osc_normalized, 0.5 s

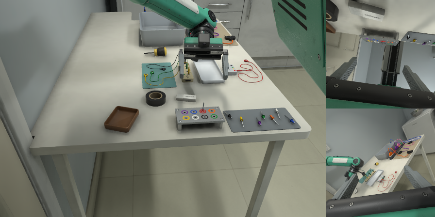R 611 -252 209, 55 83 -7, 76 -53 -38, 110. L 451 170 106, -92 -2 -39, 3 -100 0, 110. Camera -197 226 447, 81 7 -58, 9 -100 0

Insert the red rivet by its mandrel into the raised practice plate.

done
